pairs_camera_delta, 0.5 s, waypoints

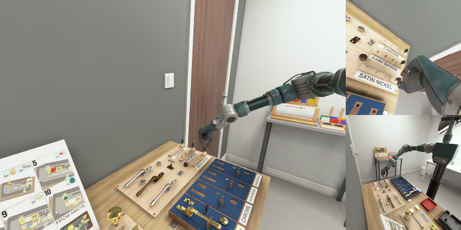R 174 161 854, -1 95 30, -73 -21 65, 7, tips 16 30 124, 16 60 125, 6 43 74, -10 40 66, -22 39 60. Base. Camera 484, 1 -95 -30

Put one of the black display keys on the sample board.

position x=+0 y=+4 z=+1 grip=-7 thumb thumb_x=-1 thumb_y=+3 thumb_z=-1 index index_x=+0 index_y=-1 index_z=+0 middle middle_x=+0 middle_y=+0 middle_z=+0 ring ring_x=+1 ring_y=+0 ring_z=+1 little little_x=+1 little_y=+0 little_z=+1 | base forward=+0 left=+0 turn_left=+0.0
